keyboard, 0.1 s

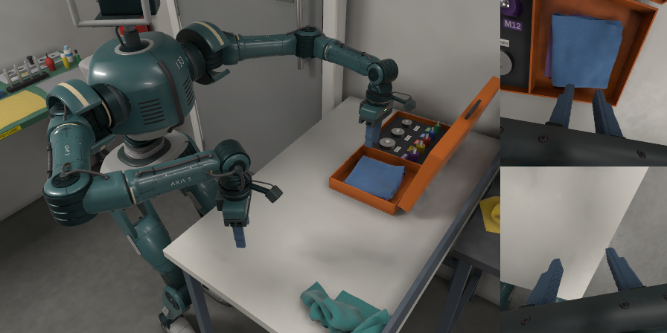R -81 714 668, 0 100 0, -11 0 -99, 60. L 287 739 1014, -7 99 -8, -64 -10 -76, 26. Base. Camera 879, -6 62 78, 100 9 0

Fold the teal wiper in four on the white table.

L> a6 r5 s2 i1 l1
